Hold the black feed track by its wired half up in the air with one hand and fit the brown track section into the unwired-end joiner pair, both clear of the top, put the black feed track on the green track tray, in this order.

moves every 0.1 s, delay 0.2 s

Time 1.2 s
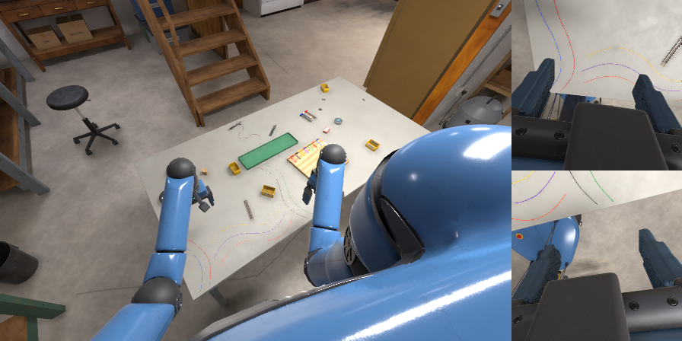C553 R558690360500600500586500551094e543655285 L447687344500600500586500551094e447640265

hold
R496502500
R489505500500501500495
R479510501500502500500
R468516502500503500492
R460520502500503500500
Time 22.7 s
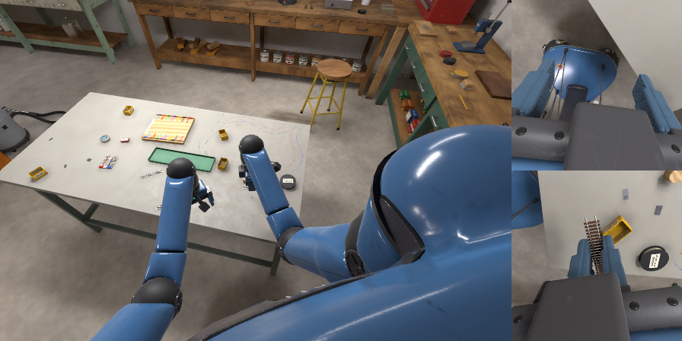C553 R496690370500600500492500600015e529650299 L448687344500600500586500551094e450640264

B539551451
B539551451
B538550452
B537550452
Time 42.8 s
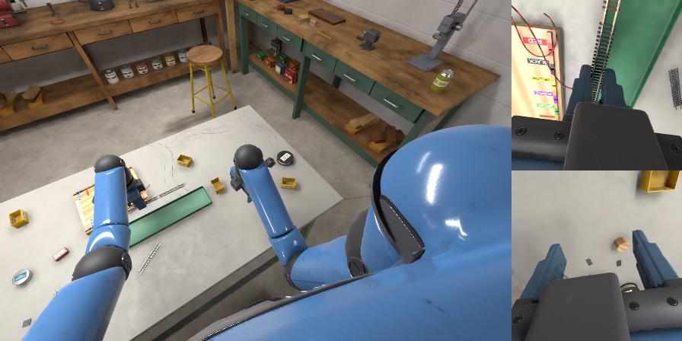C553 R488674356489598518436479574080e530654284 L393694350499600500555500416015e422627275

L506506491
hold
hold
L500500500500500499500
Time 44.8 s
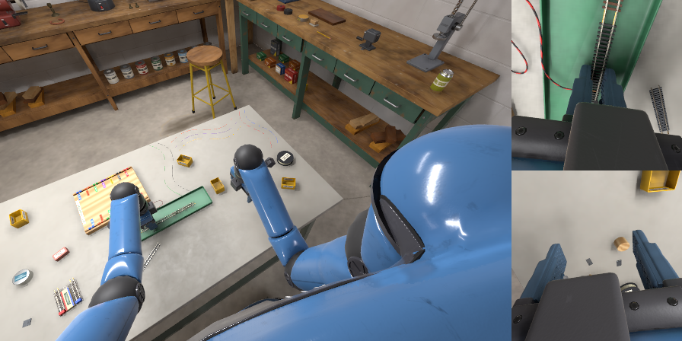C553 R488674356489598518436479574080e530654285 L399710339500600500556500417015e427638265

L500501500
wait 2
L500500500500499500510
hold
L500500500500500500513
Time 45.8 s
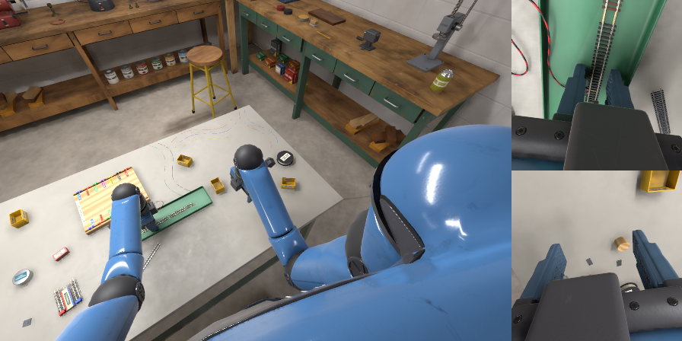C553 R488674356489598518436479574080e530654285 L399711339500600500557500418028e427637266

hold
L500499500
L500497500
L500492500500500500503
L500486500
L499476499500500500520
L498465498
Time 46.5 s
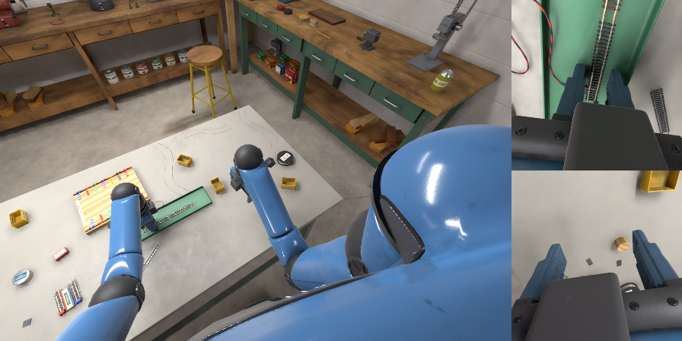C553 R488674356489598518436479574080e530654285 L399710339500600500557500418028e427638265

L497457497500500500540
L497453497500500500527
L497457497499500500523
L497467498
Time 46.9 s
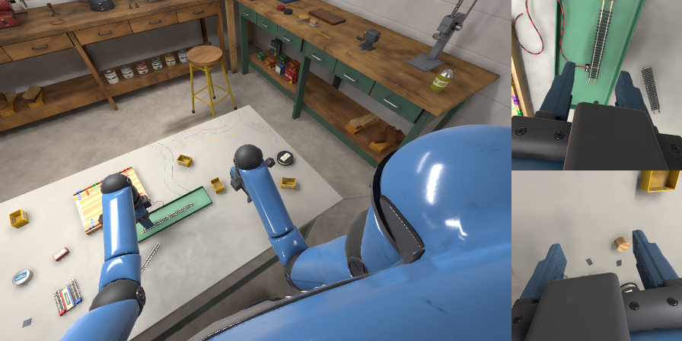C553 R488674356489598518436479574080e530654285 L399695338500600500557500418057e428639264

L498480499
L499492500
L500498500
hold
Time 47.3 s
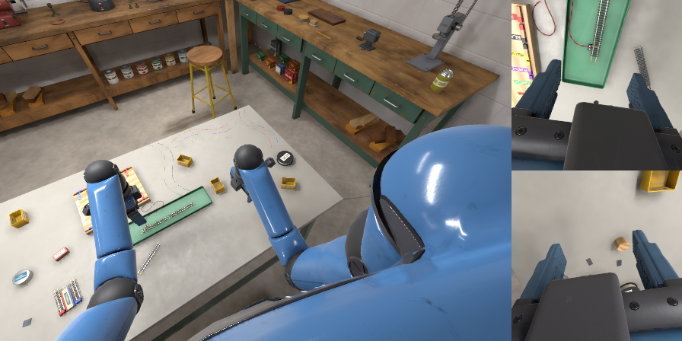C553 R488674356489598518436479574080e530654285 L397681337500600500557500418080e426638265

hold
hold
hold
hold
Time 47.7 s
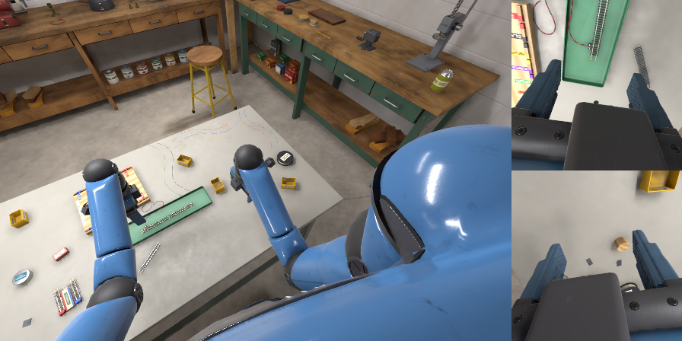C553 R488674356489598518436479574080e530654285 L397680337500600500557500418080e426638265

hold
hold
hold
hold
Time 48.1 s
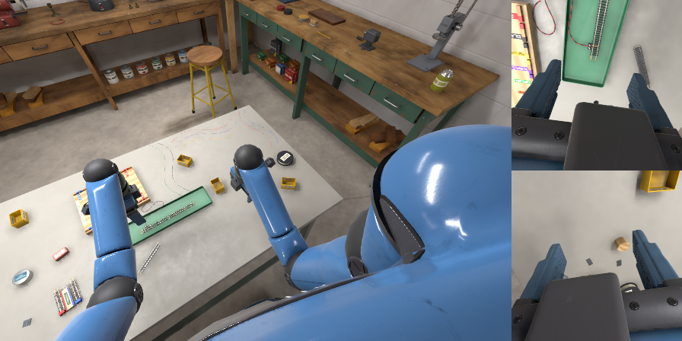C553 R488674356489598518436479574080e530654285 L397680337500600500557500418080e426638265

done
